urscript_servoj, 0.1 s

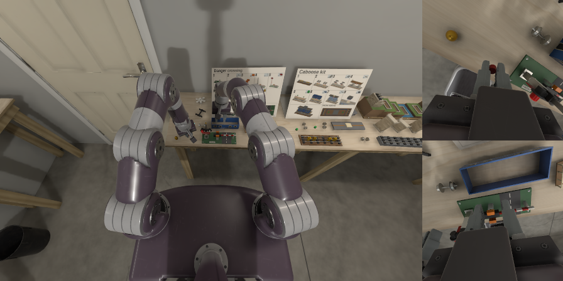R joints -15 67 10 55 0 49 17, 576 -52 113, -1 0 -100, -3 -100 0, 33. L joints -8 57 12 96 16 1 13, 505 127 68, 23 -4 -97, 35 -93 12, 13. Torso joints 855. Base. Head 0 60. Camera 10 1 864, 49 0 -87, 0 -100 0
servoj([-0.2603, 1.1655, 0.1796, 0.9544, -0.0003, 0.8492, 0.2928]) # right
rq_move(166) # right
servoj([-0.1376, 0.9883, 0.2164, 1.6837, 0.2770, 0.0158, 0.2313]) # left
rq_move(220) # left
set_torso([0.855])
set_base([0.000, 0.000, 0.0000])
set_head([0.0010, 1.0512])

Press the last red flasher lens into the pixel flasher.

servoj([-0.2607, 1.1690, 0.1214, 1.0097, -0.0010, 0.8475, 0.2936]) # right
servoj([-0.1786, 0.8999, 0.2676, 1.8447, 0.3118, -0.2483, 0.1871]) # left
rq_move(255) # left
set_torso([0.847])
set_base([0.000, 0.000, 0.0001])
set_head([0.0030, 1.0484])
